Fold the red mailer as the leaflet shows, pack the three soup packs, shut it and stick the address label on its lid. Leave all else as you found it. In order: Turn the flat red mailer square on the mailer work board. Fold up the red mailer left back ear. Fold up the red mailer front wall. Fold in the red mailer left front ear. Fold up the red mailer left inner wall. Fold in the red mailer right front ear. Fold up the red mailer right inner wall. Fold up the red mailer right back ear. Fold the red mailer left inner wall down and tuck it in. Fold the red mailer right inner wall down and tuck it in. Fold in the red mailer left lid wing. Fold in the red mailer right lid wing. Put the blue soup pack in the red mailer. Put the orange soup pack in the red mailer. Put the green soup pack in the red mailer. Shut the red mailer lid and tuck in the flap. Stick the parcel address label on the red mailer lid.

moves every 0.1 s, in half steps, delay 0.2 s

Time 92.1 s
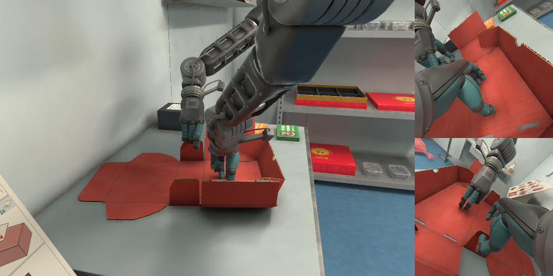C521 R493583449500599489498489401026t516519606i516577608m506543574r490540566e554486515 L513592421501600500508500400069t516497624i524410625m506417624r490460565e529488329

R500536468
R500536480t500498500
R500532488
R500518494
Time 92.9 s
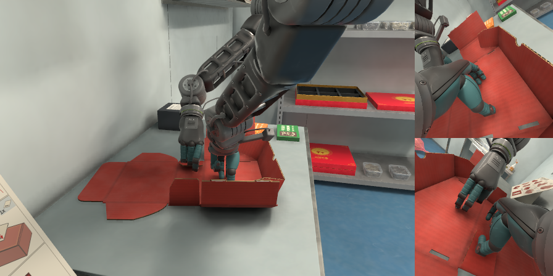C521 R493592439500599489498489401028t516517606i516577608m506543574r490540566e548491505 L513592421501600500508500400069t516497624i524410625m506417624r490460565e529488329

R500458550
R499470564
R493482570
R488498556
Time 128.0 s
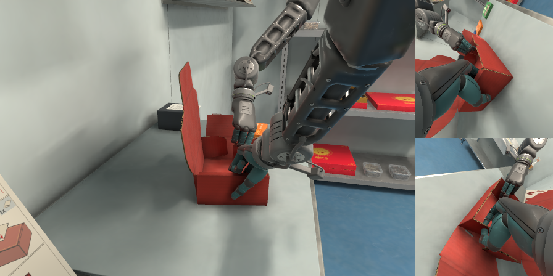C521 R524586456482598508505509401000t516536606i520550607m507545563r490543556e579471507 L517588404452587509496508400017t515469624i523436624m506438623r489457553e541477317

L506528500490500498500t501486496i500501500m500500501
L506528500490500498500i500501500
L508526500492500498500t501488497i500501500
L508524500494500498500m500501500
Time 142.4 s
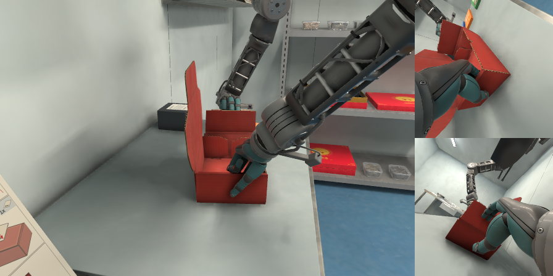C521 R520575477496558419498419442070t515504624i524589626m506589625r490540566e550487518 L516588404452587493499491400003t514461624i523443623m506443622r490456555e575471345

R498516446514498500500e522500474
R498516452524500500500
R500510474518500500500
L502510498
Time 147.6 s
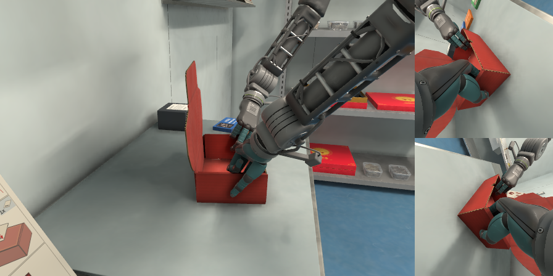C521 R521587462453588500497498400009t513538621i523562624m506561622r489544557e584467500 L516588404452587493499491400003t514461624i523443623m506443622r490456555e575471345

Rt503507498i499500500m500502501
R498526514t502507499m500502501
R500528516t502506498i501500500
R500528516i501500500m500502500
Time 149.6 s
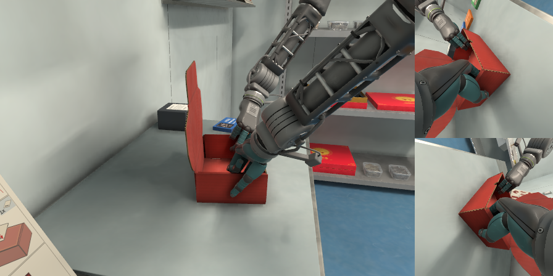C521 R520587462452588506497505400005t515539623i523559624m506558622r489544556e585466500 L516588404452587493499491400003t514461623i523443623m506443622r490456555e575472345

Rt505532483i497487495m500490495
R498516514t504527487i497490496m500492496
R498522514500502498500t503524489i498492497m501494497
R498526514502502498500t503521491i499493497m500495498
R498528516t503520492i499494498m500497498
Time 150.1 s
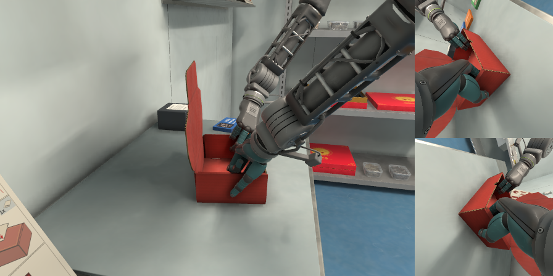C521 R520588462452588505497505400005t515538623i523559624m505558623r489544556e585466500 L516588404452587493499491400003t514461624i523443623m506443622r490456555e575472345

R500528516t503518493i499495498m500497499
Rm500498499
R500528516t502517494i500496499m500499500
Ri500497499
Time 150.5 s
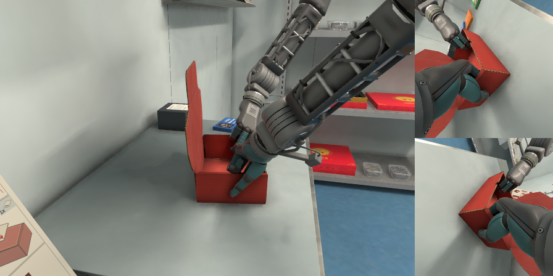C521 R520588462452588507496506400005t515537623i522558624m506557622r489543555e585466500 L516588404452587493499491400003t514461624i523443623m506443622r490456555e575471345

Rt502516494
R500528518
hold
R500528518
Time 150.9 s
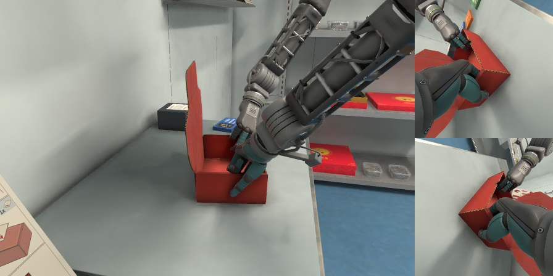C521 R520588462453588507496507400005t514537623i523557623m506557622r489543554e585467500 L516588404452587493499491400003t514461624i523443623m506443622r490456555e575472345

hold
R500528518498500498500
hold
hold
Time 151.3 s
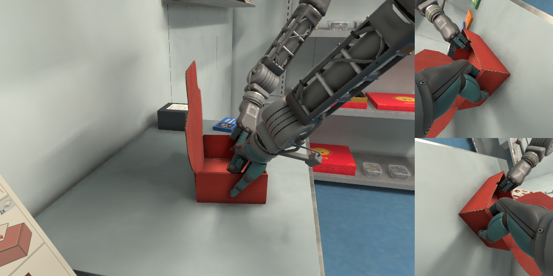C521 R520588462453588508496507400005t514537623i523557623m506557622r489543554e585467500 L516588404452587493499491400003t514461624i523443623m506443622r490456555e575472345

hold
hold
Rt503516495
hold
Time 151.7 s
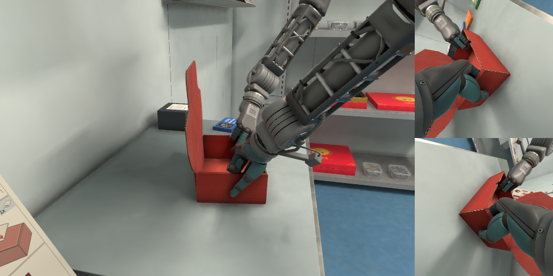C521 R520588462453588508497507400005t514537623i523557623m506557622r489543555e584467500 L516588404452587493499491400003t514461624i523443623m506443622r490456555e575472345

R500524518t503519493i499497499m500498499
R500512514496500498500t505531485i499491496m500492496r501499502
R500502512494500498500t506536480i498487494m499490494
R498502510t506537480i498485494m499488494r500499501
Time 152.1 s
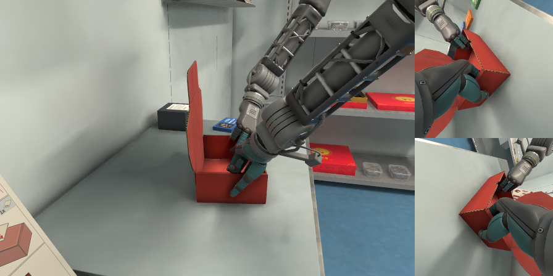C521 R520588462453588508497507400006t514537623i523557623m506557622r489543555e584467500 L516588404452587493499491400003t514461624i523443623m506443622r490456555e575472345

R498506508m499487494r500499500
hold
R498508508
hold
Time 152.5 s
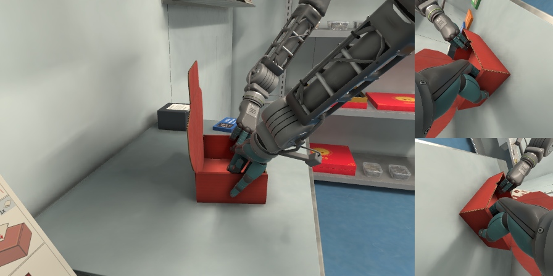C521 R520588462453588506497506400003t514538623i523557624m505557623r489544556e585467500 L516588404452587493499491400003t514461624i523443623m506443622r490456555e575472345

hold
R498510508t505532484i498488495m500490495
R498516508t504527487i498490496m501492496
R498522508t504525489i498492497m501494497 L502514498
R498526508t504523491i499494498m500495498
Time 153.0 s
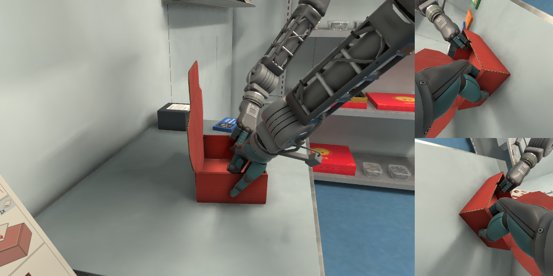C521 R520588462453588506497505400004t514538623i523557624m505556623r490544556e584467500 L516588404452587493499491400003t514461624i523443623m506443622r490456555e575472345

R500528510t503522491m499497498
Rt503521492i500495498m499497499 L502512498
Rt503520492i499496498m500498499
R500528510t503520493
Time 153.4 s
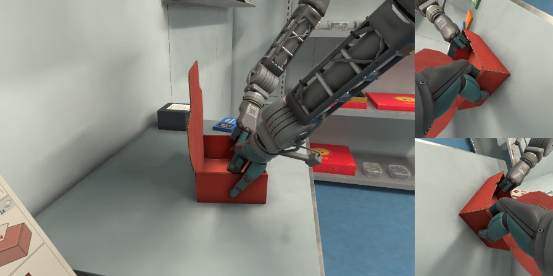C521 R520588462453588506497505400004t514537624i523556624m506556622r489544555e584467500 L516588404452587493499491400003t514461624i523443623m506443622r490456555e575471345

Rt503519493i499497499
L502510498
Rm500499500
hold
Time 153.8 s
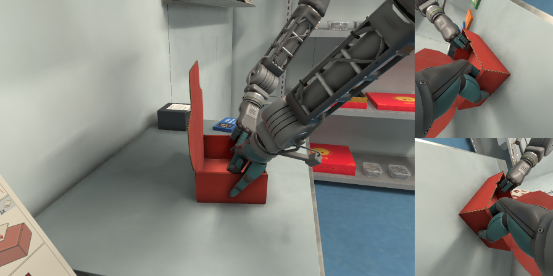C521 R520589462453588506496505400005t514536624i523556623m506556622r489543554e584467500 L516588404452587493499491400003t514461624i523443623m506443622r490456555e575471345

Rt503519493
hold
hold
Rt503517494i500498499
R500528512t503516495i500499500m500501500 L502512498
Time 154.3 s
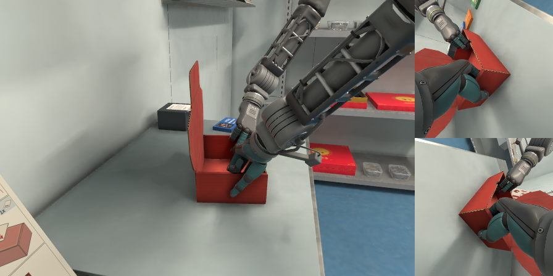C521 R520589462453588507496505400005t514536624i523556623m506556622r489543554e584467500 L516588404452587493499491400003t514461624i523443623m506443622r490456555e575471345

Rt502515495
R500528512500500498500
Ri500499500
Rt502514496
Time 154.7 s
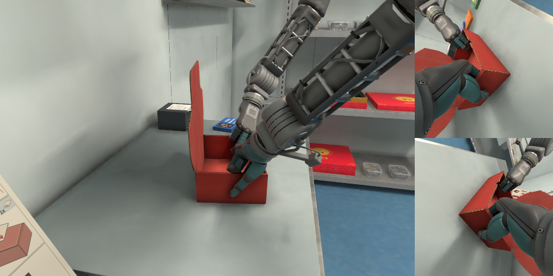C521 R520589462453588506496505400006t514535624i523556624m506557622r489543554e584467500 L516588404452587493499491400003t514461624i523443623m506443622r490456555e575471345

hold
R500528512
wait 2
Rt503518494i500499499m500499500
Rt504529488i499493497m500494498r501500504
R502528514t506540478i498487494m499488494r501500503
Rt506540478
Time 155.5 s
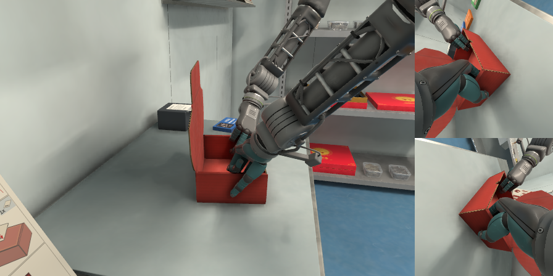C521 R520589462453588507497506400007t514535624i523556624m506557622r489543553e584468500 L516588404452587493499491400003t514461624i523443623m506443622r490456555e575472345

R502530512498500498500t506541478i497487494m499489494
Ri497487494r500500502
R502528512498500498500
hold
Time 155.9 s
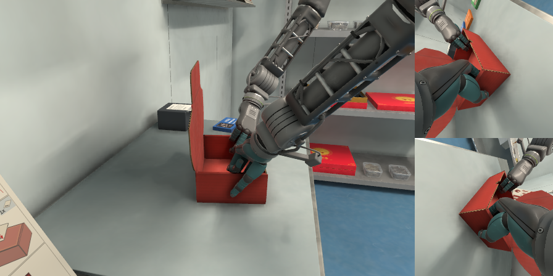C521 R520589462453588508496507400003t514536624i523554623m505554622r489543553e584467499 L516588404452587493499491400003t514461624i523443623m506443622r490456555e575471345

hold
Rt506536483i499490496m501493497
Rt504528488i500494498m501496498
Rt503521492i500498499m501500500
Rt503518494i500499499m501501500
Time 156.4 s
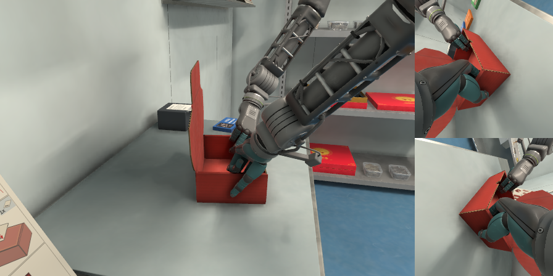C521 R520589462453588508496507400003t514536624i522554623m504554622r489543553e584467500 L516588404452587493499491400003t514461624i523443623m506443622r490456555e575471345

Rt502515495i500501500m501502501
Rt502513496m501502501
R502528514t502512497i500501501m500502501
Rt502511497m500502501
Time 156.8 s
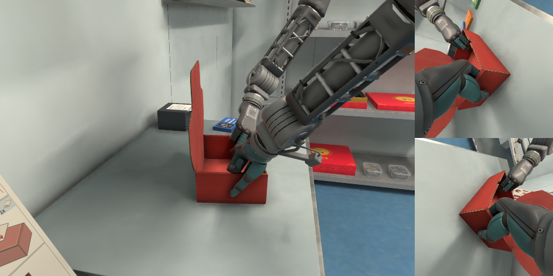C521 R520589462453588508496507400006t514535624i523556623m506556623r489543553e584467499 L516588404452587493499491400003t514461624i523443623m506443622r490456555e575471345

R502528514i501501501m500502501
Rt501510497r501500503
Ri500501500r501500504
R502500502500500500500t501510498i500501500
Rr501500505
Rt501508498
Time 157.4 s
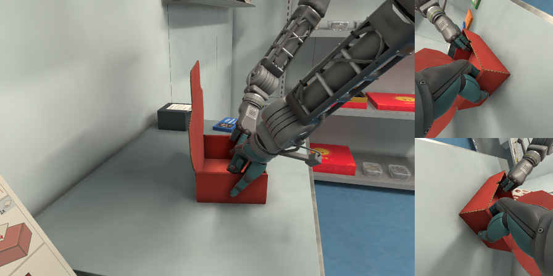C521 R520589462453588508496507400009t514534625i523557624m506558624r489543553e584468499 L516588404452587493499491400003t514461624i523443623m506443622r490456555e575472345

R498504498
hold
Rt501512496i500498499m500499499r500499503 L502510498t505472487i499509497m500510496
R498502502t503525490i499491497m499493497 L500502498t501491497i500503499m500503499
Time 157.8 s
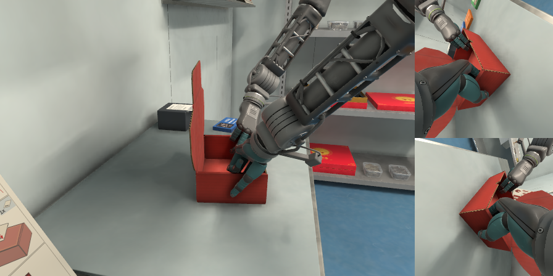C521 R520589462452588508496507400008t515536625i523558625m506558624r490543556e584467500 L516588404452587493499491400003t514461624i523443623m506443622r490456555e575471345

R498500504t505538480i497485494m499487493r500499502e496502516 L500496498t500501500i500499500m500499500
Rt506539478i497484493m499486493e494502516 L500494500t500503500i500497500m500497500
Rt505539478i497483492m499486493r500500499 L498488500t500506500i500495500m500495500
L500468500t501514500i500487501m500488501r500502504
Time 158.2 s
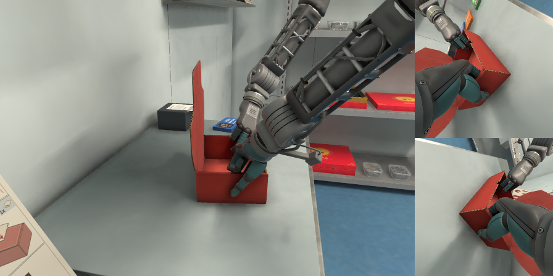C521 R520588462452588508497507400004t515538624i523557624m506557623r490543557e584467501 L516587404452587493498491400007t514463624i523441623m506441623r490457556e576471346

L502446500t501512500i500489502m500488502r500503506
L502426498t501507500i501495501m500495501r500503507
R500500500 L494418490504496498500i501501501m500500501r500501506e538448498
R500498500e498500510 L478422470516480490500e522456472
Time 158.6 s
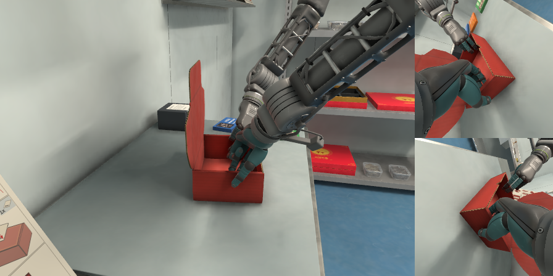C521 R520588463453588508496507400003t515538624i524557624m502556623r490543556e584467502 L516578404452587493498491400031t515475624i523429625m506429624r490459561e582466349

R494498498e494502516 L462430446528464480500e508468458
R474498496e486510514 L451438432536454474500r500500501e500476450
R456500492 L447444426538452474500e483482424
R450500492500498502500 L451452432536456476500e463482392
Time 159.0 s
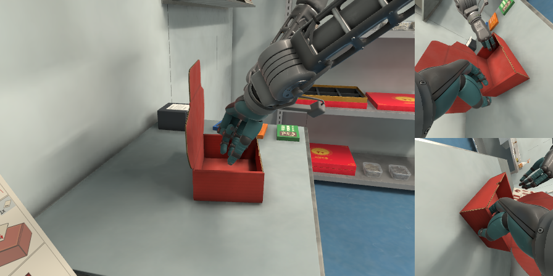C521 R519588462453588508496507400003t515538624i524557624m502556623r490543556e583467504 L511562396463593498516504401030t515476624i524431625m506430625r490460565e588456346

R456500492e476520514 L458460440532460480500e439474366
R462500494498498500500t503539478i496482492m503486492e474518522 L464466450526466484500e423468365
R466500496e480516510 L474478464518478488500e431472399
R472500494 L484486478512486492500e447480434
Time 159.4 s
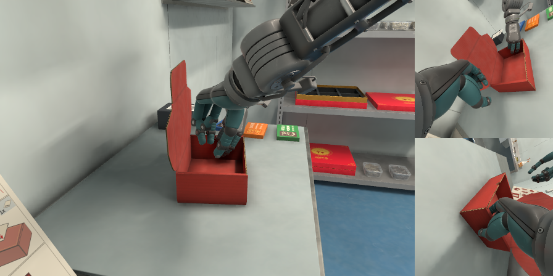C521 R510588461452587508497508400003t515538624i524557624m503556623r490543556e580471505 L502552383478597512548522415030t515476624i524431625m506431625r490460566e580451324

R474500498m497488494 L488488484510488494500e458482452
R470500496500498500500 L488490484508488494500e462484460
R460500492e482518494 L494496488e476490476
R450500492e470524506 L498500496502498498500e492496492
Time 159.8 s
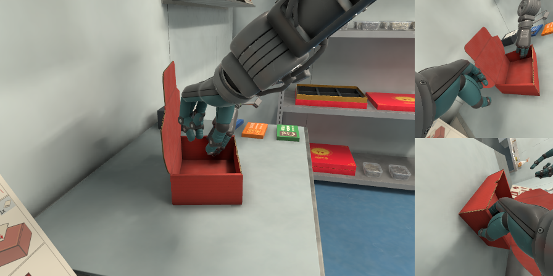C521 R503588460452588507498507400003t515538624i523557624m509556623r490543556e576474505 L499548378483597519559526423030t515476624i524431625m506431625r490460566e567445307

R448500494500498500500m497487493e470524506
R454500494
R472498494
R490498498m500486493
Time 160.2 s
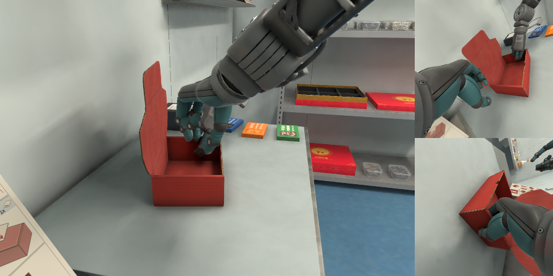C521 R493588459452588507500507400003t514538624i522557624m506556623r490543556e571479505 L498548377484597520561526425030t515476624i524431625m506431625r490460566e564444304

hold
hold
hold
hold
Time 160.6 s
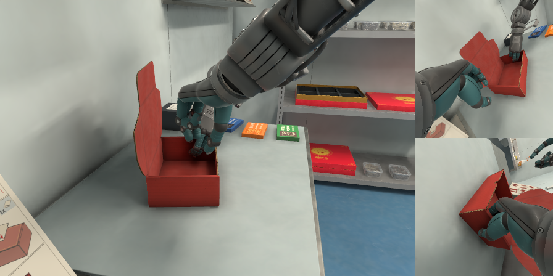C521 R490588459453588507500507400003t515538624i522557624m508556623r490543556e570480504 L498548377484597520561526425030t515476624i524431625m506431625r490460566e564444304

R500502500 L500498500
Re490494506 L500490500e502488502
R500502500e484488506 L500480498e502478502
Re482484504 L500476500e500474502
R500500500e484486504 L500478500e500476500
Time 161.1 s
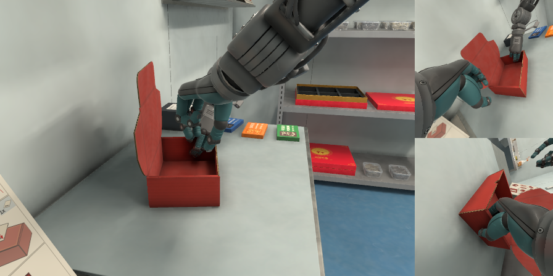C521 R490588459452588506500507400003t515538624i522556624m509556623r490543556e569480504 L498546377484597520561526425030t515476624i524431625m506431625r490460566e564443304

R500498500e488488502 L500482500e500482500
Le500492500
hold
hold
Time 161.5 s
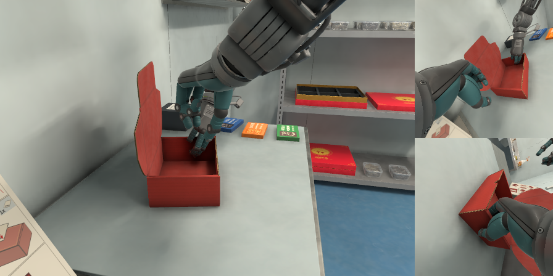C521 R490588459452588506500507400003t515538624i522556624m509556623r490543556e566477505 L498542377484597520561526425030t515476624i524431625m506431625r490460566e564438304

hold
Rt505538478i498483492m496485492
B500499499
B499493489
B496483472
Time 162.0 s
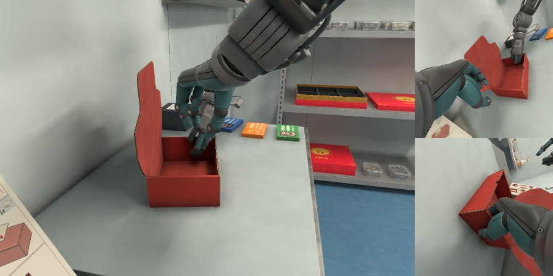C521 R490588459452588506500507400003t515538624i523556624m507556623r490543556e566477505 L498542377484597520561526425030t515476624i524431625m506431625r490460566e564438304

B493472455
B493464445
B495462443
B497467450
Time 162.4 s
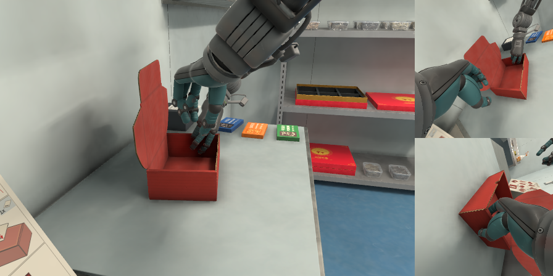C521 R495588468453588510492507401003t515538624i525556624m501556623r490543556e573477509 L496542386486597521555526420030t515476624i524431625m506431625r490460566e556438308

B498477464
B499490483
hold
Rt503539479m504485492
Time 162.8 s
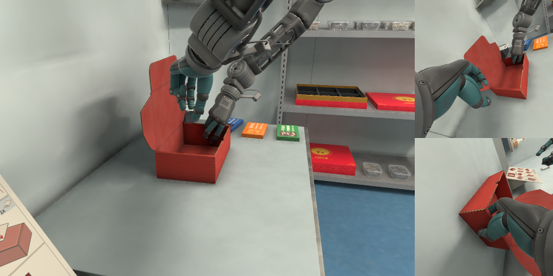C521 R503588488455588517478507403003t515538624i525556624m501556623r490543556e587477516 L493542406489597523543526413030t515476624i524431625m506431625r490460566e540438320

hold
hold
hold
R500502500t502532484i495485493m501487493 L477482514507482486500i500501500
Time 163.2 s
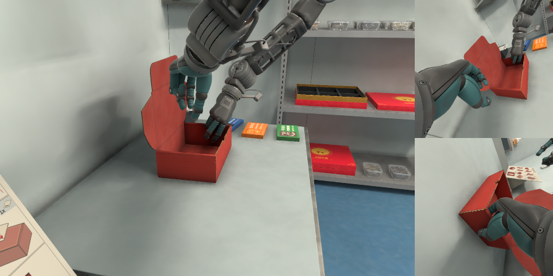C521 R503588487455588517477507403003t515538624i526556624m503556623r490543556e587477516 L493542406489597523542526413030t515476624i524431625m506431625r490460566e540438320

Rt500513496i498495498m501495498 L452460532516462472500t500496500i499503500m500502500
Rt500499500i500501500m500501500 L428444544524446461500t500501500i500501500m501500500
R500492500t500497500i501503500m500503500 L422438552528436454500t501494499i500503499m500503499r500500499e411504480
R500464500t500496499i501505500m499505500 L419434555530432452500t500501500i500499500m500500501r500500501e397504484
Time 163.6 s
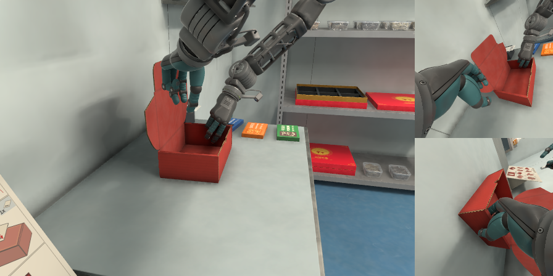C521 R503588487455588517477507403004t515537625i525556624m503556623r490543556e587477516 L488537410496596527556525421029t515475624i524432626m506431625r490460566e533438318

R498436500t500489499i501511500m500512501r500499504 L420436554528434454500e402508493
R502418500i499509501m502511502r500499505e544464504 L442458559522448462500m500499501r500500501e432532510
R499412494497506497500t500494500i498505501m503505501r500499505e541464500 L465482568516464473500e467560526
R490434465486528485500m502499501r500499505e523480458 L490504568509480486500e494570534
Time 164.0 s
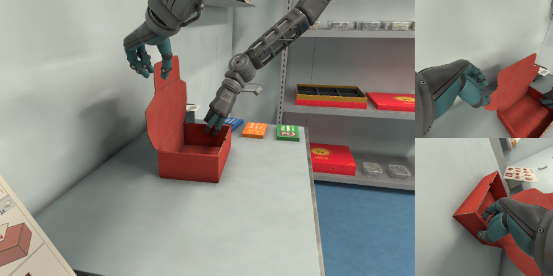C521 R503581487455588517477507403016t515532624i526562624m503563624r490542557e591474514 L472524422510587548592510462027t515474624i524433625m506432626r490460566e512439315

R477464429474550469500m501498500r500499505e498500416 L502516553
R470486409468564460500t500501500r500499504e478510400 L505512528
R470500410467566458500e466512403
R475524422471558466500e458518430
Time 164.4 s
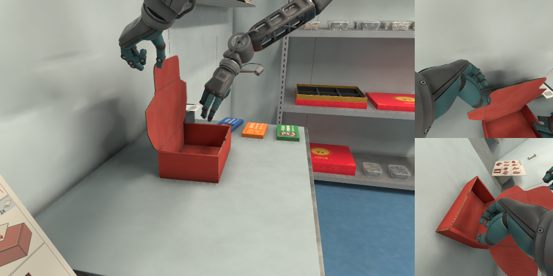C521 R502567480469594515459501409027t515525624i524568625m506567625r490541564e596470506 L468523436513582556598499479028t515475624i523432625m506432626r490460566e509452321

R480550443477544475500e455526466
R491570471488524486500e454538521
R498582490e455542552
R502580501e455536546
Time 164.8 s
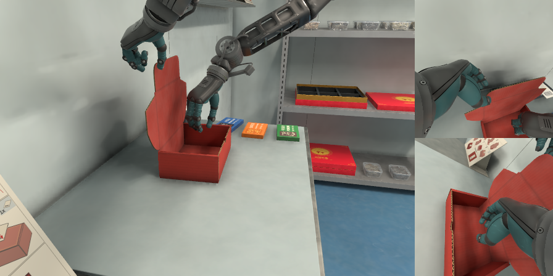C521 R497573463498600502425500434026t515526624i524568625m506567625r490540566e587474491 L468523437512582556598500479028t515475624i523432625m506432626r490460566e510454322

R500568502
R500552500
R500536502
R502518501
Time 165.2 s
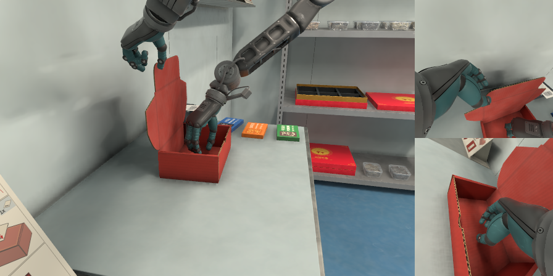C521 R497589462500600500423500436026t515526624i524568625m506567625r490540566e578481499 L468523437512582556598500479028t515475624i523432625m506432626r490460566e510453322

R502510501
Rt500505499i499497499m500498499r500500499
Rt500511498i499495499m500495499r500500497
Rt501515496i499492498m500493498
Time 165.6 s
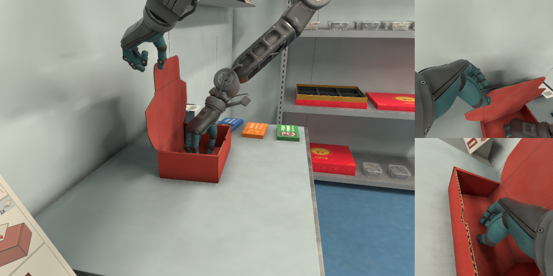C521 R497593462500600500423500436026t516526624i524567625m506567625r490540566e575483500 L468523437512582556598500479028t515475624i523432625m506432626r490460566e510453322

Rt501515496r500500497
Rt501512497i500497499m500498499r500500497
Rt500501501i500502501m500502501 L499498496
Rt498487504i501511503m501509503r500500504
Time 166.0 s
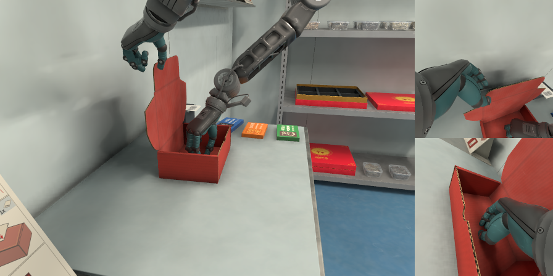C521 R497593462500600500423500436006t516538621i523558623m506560623r490540562e575483500 L468523437512582556598500479028t515475624i523432625m506432626r490460566e510453322

Rt498485504i501513504m501510503
Rt498483504i501514504m501510503
Rt498485503i501511503m500507502
R504510501t499486502i501511502m500505502 L503504512t500496501i500505500m500506500
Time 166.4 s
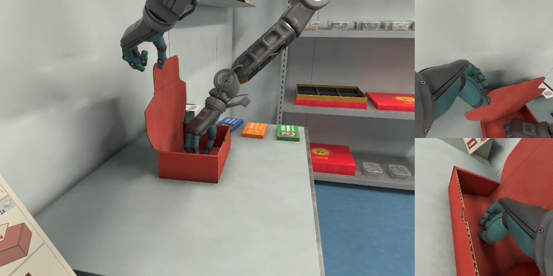C521 R496593462499600500423500436016t516534623i523563624m507566625r490540565e575483501 L468523436512582556598500478028t515475624i523432625m506432626r490460566e510453322

R504516501t499487502 L506510534
R507518502t499488502i501509501 L510514549t500495500i500505500m500506499
Rt499488502m500502501 L510514551t500494500i500506500m500506500
R509518504 L509510539t500494500i500505500m500506500
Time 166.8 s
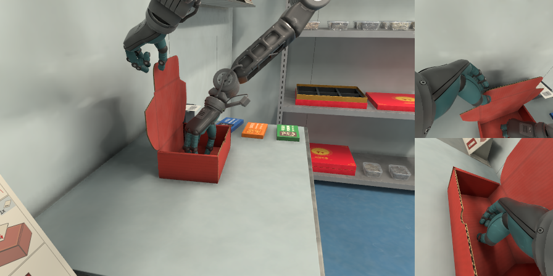C521 R496593461499600500423499437025t515528624i523567625m506569625r490540566e575483500 L469525441512582556598500478020t515472625i523436626m506437626r490460566e510456324

L505504519t500495500i500506500m500505500
Rt498488502i501506501m500501501 Lt500494500i500506500m500506500
Ri501505501 Lt500494500i500506500m500506500
Rt498488502m500501501 Lt500494500i500506500m500505500
